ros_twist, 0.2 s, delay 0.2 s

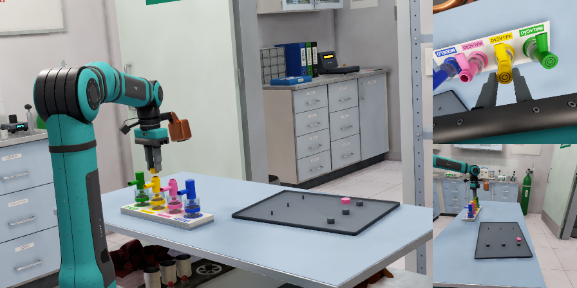R 542 272 154, 0 0 -100, 9 100 0, 26. Camera -708 -1081 530, 74 65 -17, 64 -76 -8

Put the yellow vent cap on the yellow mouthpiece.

twist: {linear: {x: -0.001, y: 0.000, z: -0.054}, angular: {x: 0.00, y: 0.00, z: 0.00}}
gripper: {position: 0.000}
